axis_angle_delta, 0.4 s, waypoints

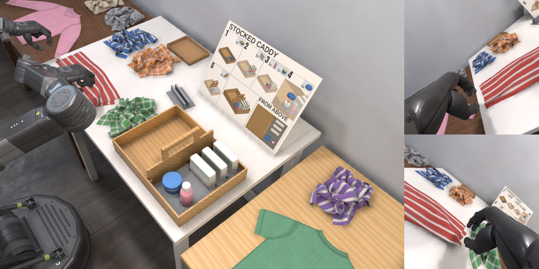R 479 -24 953, 29 0 -96, 96 0 29, 23, tips 15 28 124, 24 65 125, 6 66 125, -10 41 66, -21 39 60. L 468 310 953, 30 0 -95, -95 0 -30, 22, tips 15 -28 124, 23 -66 125, 6 -66 125, -10 -40 66, -22 -39 59. Base. Camera 200 -1038 1805, 41 51 -76, 78 -63 1

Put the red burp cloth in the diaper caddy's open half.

right position: 0.5 1.0 0.0; rotation: -0.13 0.10 0.99 5.9; gripper: 4.5; thumb: 0.0 -1.1 0.0; index: 0.0 1.1 0.0; middle: 0.0 1.1 0.0; ring: 0.0 0.0 0.0; little: 0.0 0.0 0.0
left position: 0.1 0.2 0.4; rotation: 0.36 0.93 -0.01 1.2; gripper: 4.5; thumb: 0.0 1.2 0.0; index: 0.0 -1.1 0.0; middle: 0.0 -1.2 0.0; ring: 0.0 -0.1 0.0; little: 0.0 0.0 0.0
